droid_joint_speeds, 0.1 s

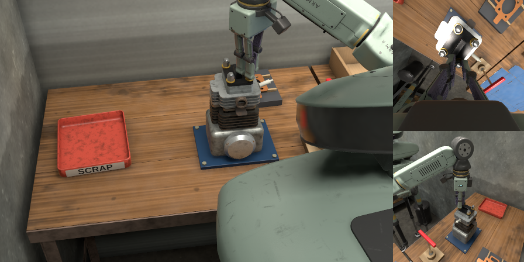R joints 54 113 -64 88 -65 115 -164, 689 -41 251, 0 0 -100, 48 -88 0, 13. Torso joints 606. Base. Camera -133 288 846, 73 -19 -66, -26 -97 -2

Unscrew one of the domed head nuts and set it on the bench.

[0.10, 0.25, 0.05, 0.01, 0.27, 0.03, 0.55, 0.94, -0.008, 0.000, 0.000, 0.00]
